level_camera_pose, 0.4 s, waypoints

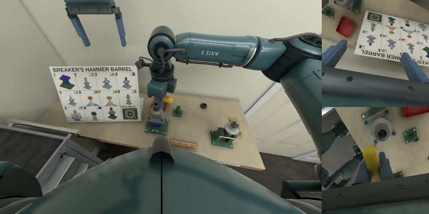R 3 311 282, 0 100 1, 38 -1 93, 17. L -182 137 393, 0 100 0, -100 0 0, 110. Base. Head 0 50. Camera 544, 0 77 64, 100 0 0
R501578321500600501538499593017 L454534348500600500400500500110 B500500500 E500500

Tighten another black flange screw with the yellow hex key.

R501578320500600501450499587000 B501500500 E500499
